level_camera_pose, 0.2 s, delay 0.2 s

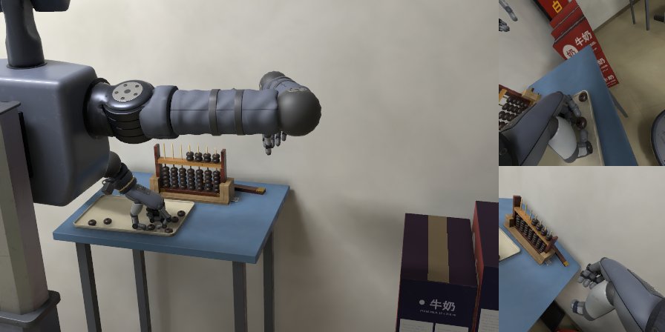R 37 630 1613, 0 100 0, 1 0 100, 33, tips 15 23 125, 21 71 125, 4 71 126, -12 72 122, -28 73 109. L -287 858 1575, 0 100 0, -100 0 0, 14, tips 17 -26 106, 17 -67 107, 6 -43 74, -10 -40 66, -21 -39 59. Camera 1707, -1 39 92, 100 2 0
R509657653500600500501500600033t500500500i500500500m500500500r500500500l500500500 L428714644500600500400500500014t500500500i500500500m500500500r500500500l500500500

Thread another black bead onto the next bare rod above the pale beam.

L428715644500600500400500500007t501495501i501505501r500500499
